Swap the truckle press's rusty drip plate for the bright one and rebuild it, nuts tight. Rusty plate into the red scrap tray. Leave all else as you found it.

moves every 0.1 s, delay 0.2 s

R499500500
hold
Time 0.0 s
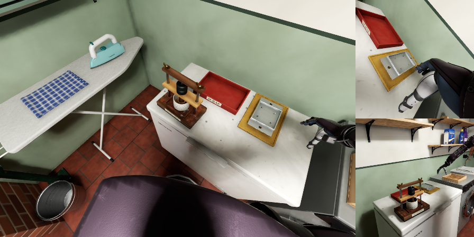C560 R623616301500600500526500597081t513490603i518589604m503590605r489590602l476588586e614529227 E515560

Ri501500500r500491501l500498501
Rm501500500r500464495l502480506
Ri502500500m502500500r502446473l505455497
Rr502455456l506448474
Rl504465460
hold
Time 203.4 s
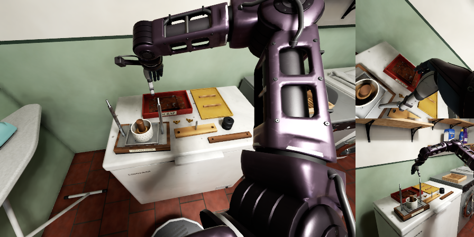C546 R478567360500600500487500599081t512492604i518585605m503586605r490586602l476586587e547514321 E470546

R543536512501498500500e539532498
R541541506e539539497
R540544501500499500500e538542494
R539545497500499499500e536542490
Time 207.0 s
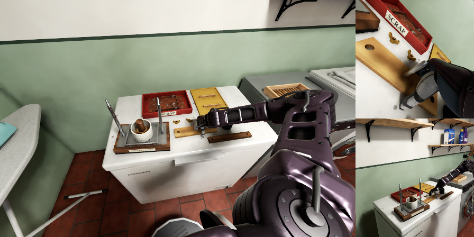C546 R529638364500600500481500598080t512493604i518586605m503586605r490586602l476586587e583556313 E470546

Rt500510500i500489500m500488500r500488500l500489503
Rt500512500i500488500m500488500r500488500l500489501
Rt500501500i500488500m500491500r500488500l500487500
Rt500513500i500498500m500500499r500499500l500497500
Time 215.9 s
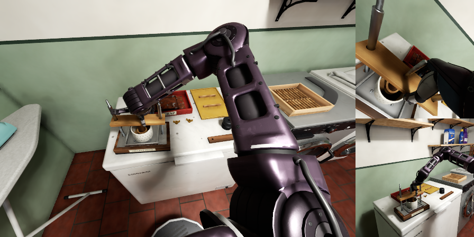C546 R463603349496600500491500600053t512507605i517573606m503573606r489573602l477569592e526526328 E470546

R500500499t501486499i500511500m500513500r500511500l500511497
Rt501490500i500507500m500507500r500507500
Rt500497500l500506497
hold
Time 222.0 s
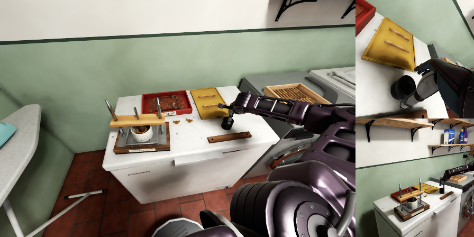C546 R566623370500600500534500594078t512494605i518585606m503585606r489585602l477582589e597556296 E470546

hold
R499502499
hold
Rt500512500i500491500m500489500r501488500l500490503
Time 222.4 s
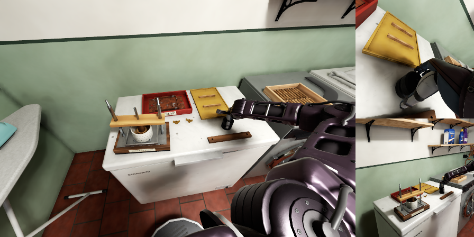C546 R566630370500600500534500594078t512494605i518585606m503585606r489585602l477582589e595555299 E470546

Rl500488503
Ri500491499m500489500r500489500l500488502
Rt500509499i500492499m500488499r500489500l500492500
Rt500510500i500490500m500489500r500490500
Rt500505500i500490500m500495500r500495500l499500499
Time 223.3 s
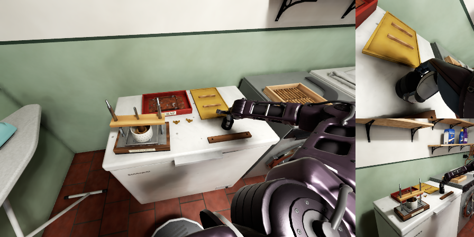C546 R566630370500600500534500594049t512509605i518570606m503570606r490566602l477567592e595555299 E470546

R500497500t504544483i499473494m501482496r500497500l500497500
R500492500
R499486500i499472494
R498481499t504542483i499473494r500494499
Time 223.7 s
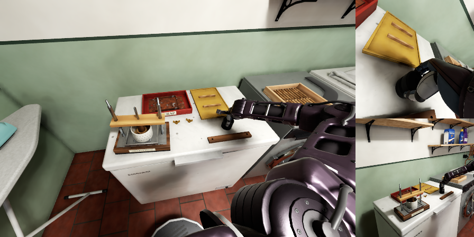C546 R566630370500600500534500594046t513512605i518571606m503571605r490566602l477566592e595555299 E470546

R498482499t503540485i499475495m501483496
R499489499t503537487i498477495m501484496
Rt502535489i498478496
Rt502534490i498479497m500485497r501497499
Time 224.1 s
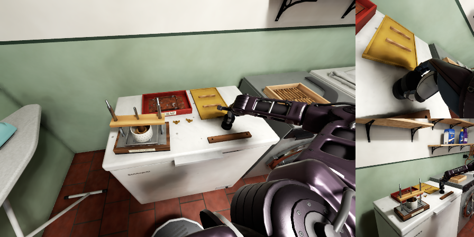C546 R566624370500600500534500594046t513512605i519571606m503571606r489564602l477565592e596555297 E470546

R499498499t502533490i499480497
Rt501532491i499481497m501486497r501498500
hold
hold
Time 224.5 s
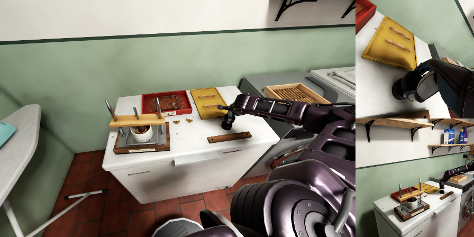C546 R566624370500600500534500594047t513511605i518571606m503570605r489563602l477565592e596555297 E470546

R491494506
R482489513500499500500t501533490i498480497r501497499
R470483521500497500500
R462478525500496499500t501535489i498479496
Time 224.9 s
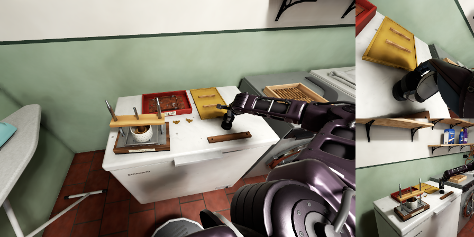C546 R564623372500600500534500594047t513511605i519570606m503570605r489564602l477565592e595555298 E470546

R458474526500496499500t501536488i499478496m500485497
R457471524500496500500t502537488
R456467521501495500500t502537488
R457465518501495500500
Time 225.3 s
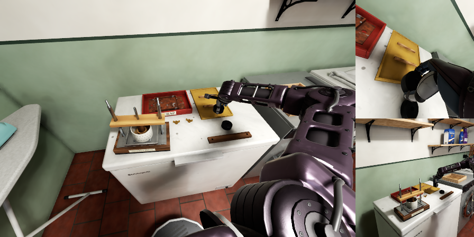C546 R550615382501600499529500596047t513511605i518570605m503570605r490563602l477565592e587551308 E470546

R457464513501496500500t502536489
R456463509500496500500
R456462505500495500500
R456461502500495500500
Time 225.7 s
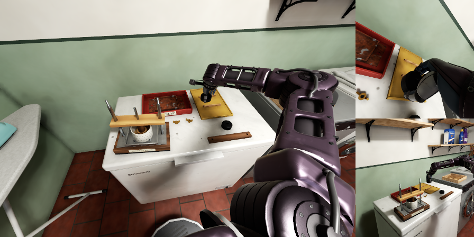C546 R533602389501600500523500597047t513511605i518570606m503570606r490563602l477565592e576546317 E470546

R456463497501495500500t501535489i498479496
R455464493501495500500
R454466488500495500500e472474507
R453469484500495500500e472467503
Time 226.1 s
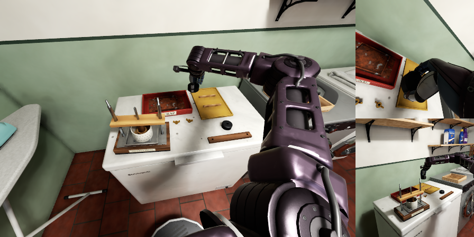C546 R515588389501600500516500599047t513511605i518570605m503570606r490563602l477565592e566540323 E470546

R454472479500495500500e472467501
R454476475500495500500e473473500
R454481472500495500500e472474498
R454486469500495501500e472478498
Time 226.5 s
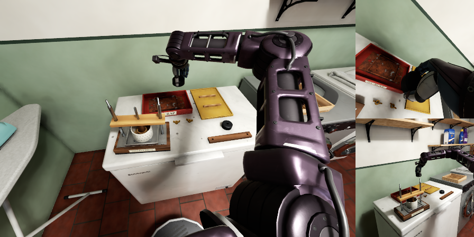C546 R497577383501600500509500600047t513511605i518570605m503570606r490563602l477565592e555529325 E470546

R455491465500495501500e473482498
R456496462500495500500e471481496
R458501460500494500500e470483495
R459504460500494500500e470488496
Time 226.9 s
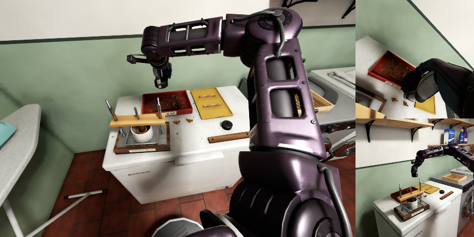C546 R479572371500600500502500600047t513511605i518570605m503570606r490563602l477565592e544520324 E470546

R462507460500495500500e471493497
R465509463500495500500t500534490i499480497m502486497r501498500e469489493
R473508470500496500500e474489492
R481505477500497500500e481493494
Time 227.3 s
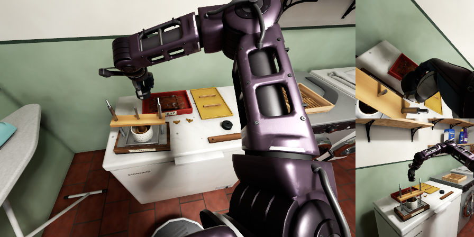C546 R463575355501600500495500600047t513511605i518570605m503570606r490563602l477565592e531514323 E470546

R491501487
R497499495t502535489i499479496r501497500
hold
hold
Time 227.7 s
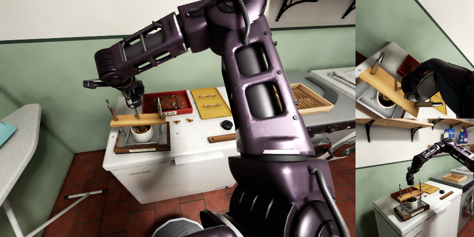C546 R457577348501600500492500600047t512511605i518570605m504570606r490564602l477565592e523511321 E470546

hold
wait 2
R500498497
hold
R500497497
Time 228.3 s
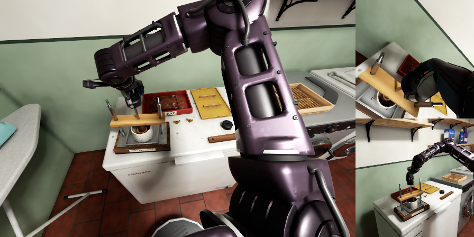C546 R456577348501600500492500600047t512511605i519570605m504570606r490564603l477565592e523511320 E470546

R500497498
hold
Rt503535490i498480497r500496499
hold
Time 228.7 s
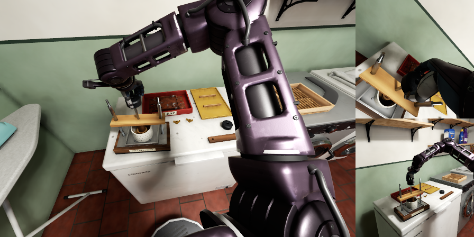C546 R457577348501600500491500600047t512511605i519570605m504570606r490564603l477565592e523511320 E470546

R499502498
R499506498
R499508498500500501500
R499507499t503536489i498479496
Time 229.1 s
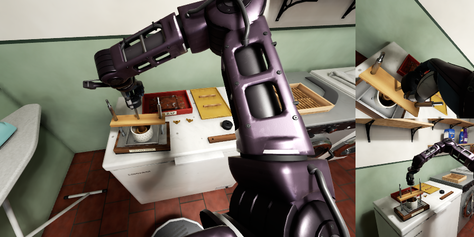C546 R456578348501600500492500600047t512511605i518570605m504570606r489563602l477565592e523512320 E470546

R500506499
R500505498
R500503498
hold
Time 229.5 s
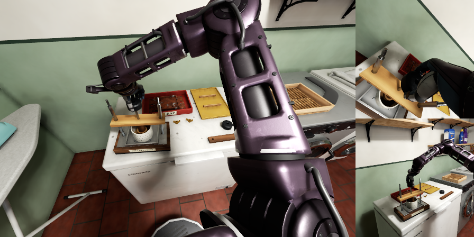C546 R456582348500600500492500600047t513511605i518570605m504570606r489563602l477565592e523513321 E470546

hold
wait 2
R500506498
R499515498
R500522498
